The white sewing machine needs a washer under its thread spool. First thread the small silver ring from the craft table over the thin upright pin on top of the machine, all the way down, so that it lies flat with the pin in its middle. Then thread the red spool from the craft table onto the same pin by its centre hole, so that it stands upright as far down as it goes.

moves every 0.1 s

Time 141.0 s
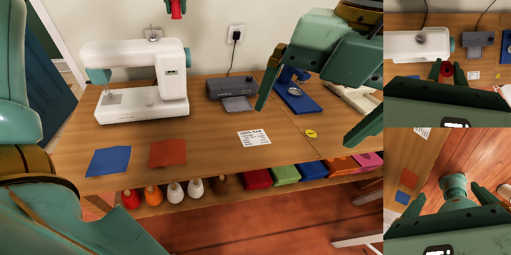C548 R540543291500600499582500442110e591493239 L488526385504594534599499490029e430501329

L452498529500497501500
L460503526
L469507523500498500500
L480511518
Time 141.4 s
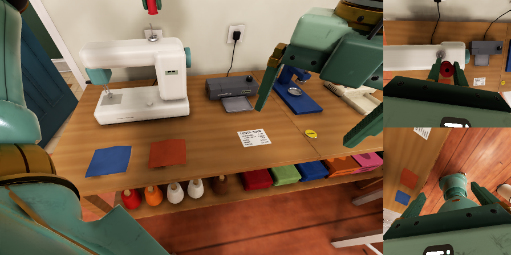C548 R540543291500600499582500442110e591493239 L471527396503594534600499493029e425505329

L489514513
L495511508
L498507505
L500503502
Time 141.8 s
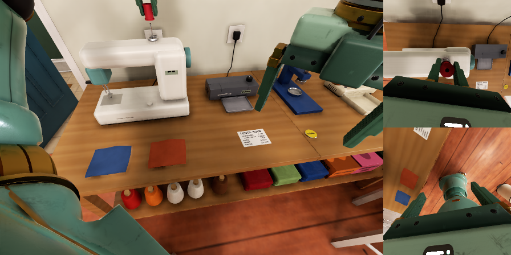C548 R540543291500600499582500442110e591493239 L468532400503594534600499493029e424508330

hold
L500500500
hold
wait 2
L500501499
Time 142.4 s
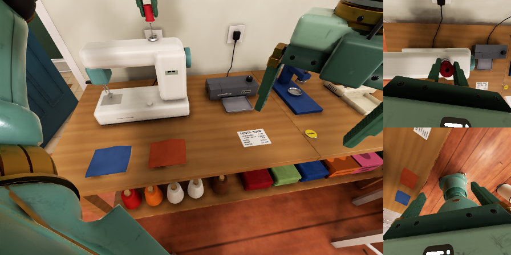C548 R540543291500600499582500442110e591493239 L468532401503594534600499493029e424508330

L499503498
L499505499
L499505499
L500505499
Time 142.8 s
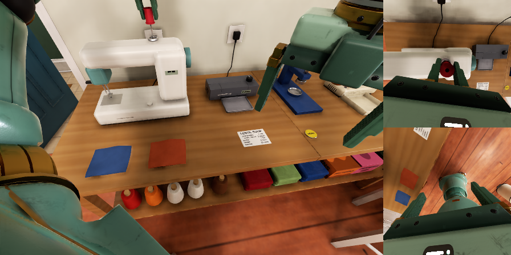C548 R540543291500600499582500442110e591493239 L468534400503594534600499494029e423509330

L500505499e498499499
L500505499
L500505499
L500505499
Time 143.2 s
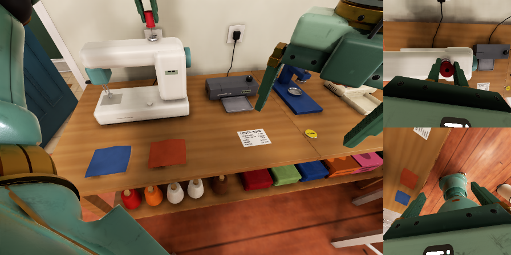C548 R540543291500600499582500442110e591493239 L468537400503594534600499494029e422510330

L499505500
L499505500
L500505499
L500505499
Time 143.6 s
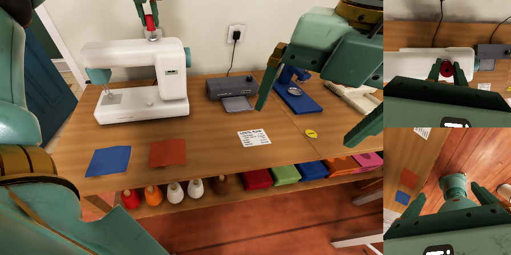C548 R540543291500600499582500442110e591493239 L468539400503594534600499494029e422511330

L500505499
L500505499
L500505500
L500505500
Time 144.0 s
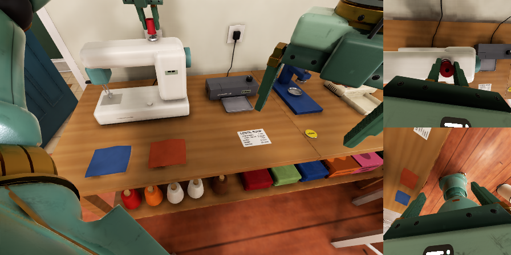C548 R540543291500600499582500442110e591493239 L468542400503594534600499494029e421512330

L500505499
L499506499
L499506499
L500505499
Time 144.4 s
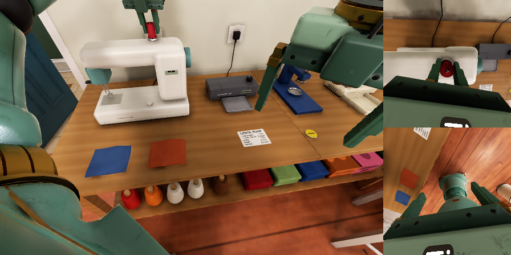C548 R540543291500600499582500442110e591493239 L468544400503594534600499494029e420513330

L500504499
L500499499
L500499500
hold
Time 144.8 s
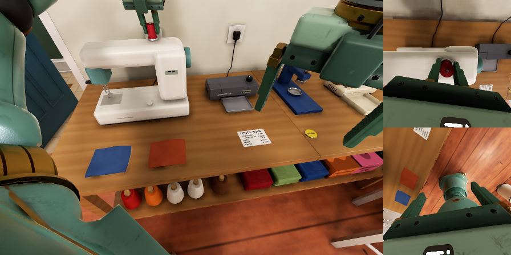C548 R540543291500600499582500442110e591493239 L468544400503594534600499494029e420513330

hold
hold
hold
L500499499500500500525
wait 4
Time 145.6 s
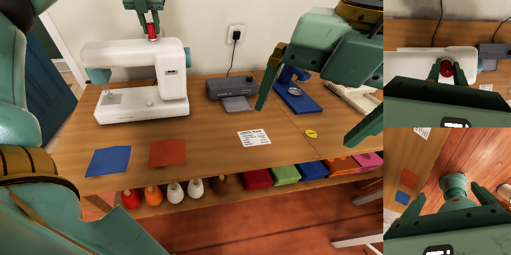C548 R540543291500600499582500442110e591493239 L468544400503594534600499494031e420513331

hold
hold
hold
L500499499501500500510
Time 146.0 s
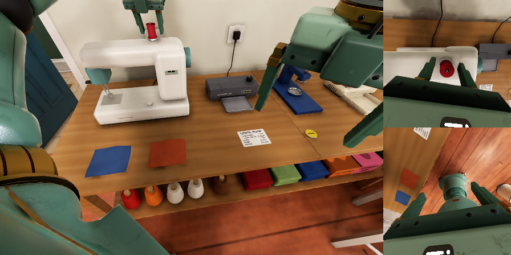C548 R540543291500600499582500442110e591493239 L468544400503594534600499494064e420513331

L499492494
L498482487500500500517
L498472476
L498467467500500500517
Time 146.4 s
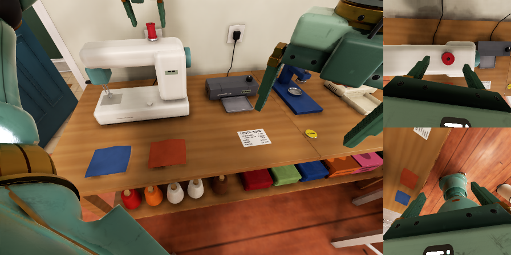C548 R540543291500600499582500442110e591493239 L468536393503594535600499493094e418511329

L497469459
L496474454499500500510
L496481457e485496489
L497486464e489498492
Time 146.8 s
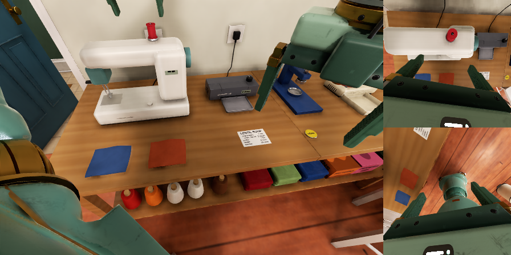C548 R540542291500600499582500442110e591493239 L466526376503594535600499493108e411508323

L498492476e493499495
L499495486e497499498
hold
L500500498
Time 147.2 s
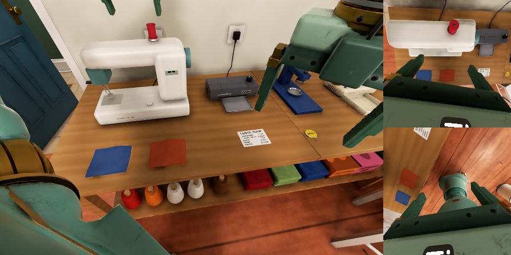C548 R540543291500600499582500442110e591493239 L466525371503594534600499493108e409508322

L500500499
hold
hold
hold
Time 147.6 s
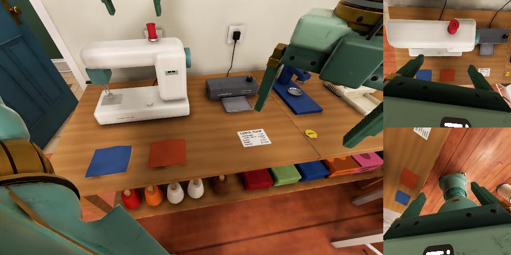C548 R540543291500600499582500442110e591493239 L466525371503594534600500493108e409508322

hold
hold
hold
hold
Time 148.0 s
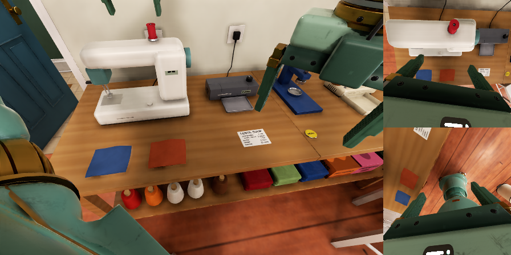C548 R540543291500600499582500442110e591493239 L466525371503594534600500493108e409508322

done
